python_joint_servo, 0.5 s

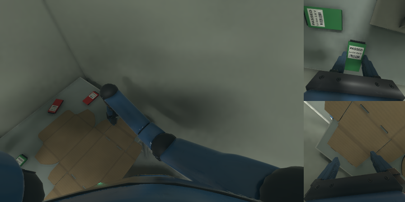R joints -46 34 67 0 -109 30, 445 159 47, -10 -10 -99, -28 96 -7, 94. L joints 81 37 61 2 -97 -23, 182 783 45, 4 2 -100, -84 55 -2, 47. Torso joints 700. Base. Head 0 57. Camera 100 2 772, 54 0 -84, 0 -100 0
right.servo_j([-0.800, 0.597, 1.165, -0.003, -1.902, 0.523])
right.gripper.move(0.094)
left.servo_j([1.406, 0.652, 1.068, 0.031, -1.689, -0.407])
left.gripper.move(0.047)
torso.move(0.700)
base.move(0.000, 0.000, 0.000)
head.move(0.002, 1.001)

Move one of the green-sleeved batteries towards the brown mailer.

right.servo_j([-0.800, 0.597, 1.166, -0.003, -1.902, 0.523])
left.servo_j([1.334, 0.434, 1.603, 0.197, -1.886, -0.514])
left.gripper.move(0.038)
head.move(0.003, 1.000)
